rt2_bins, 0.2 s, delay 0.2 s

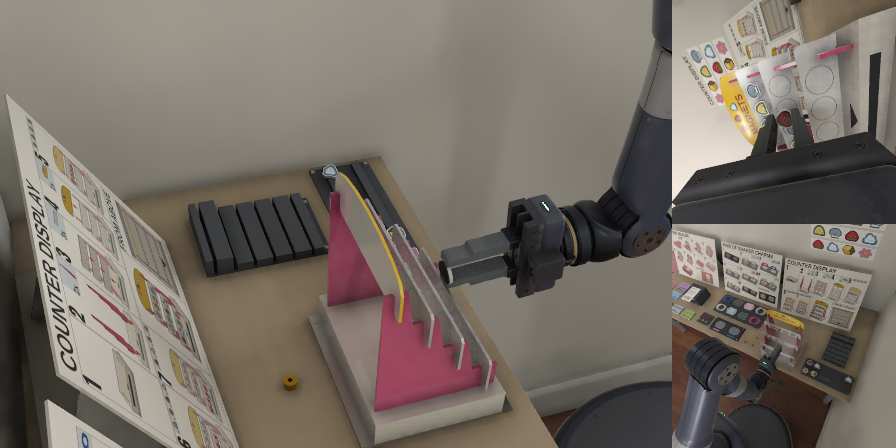R 551 23 117, 99 12 -8, -8 -2 -100, 22. Base. Camera 827 705 788, -15 -75 -65, -98 18 3

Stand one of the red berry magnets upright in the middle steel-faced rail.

0 129 128 128 128 128 128 213 128 128 128
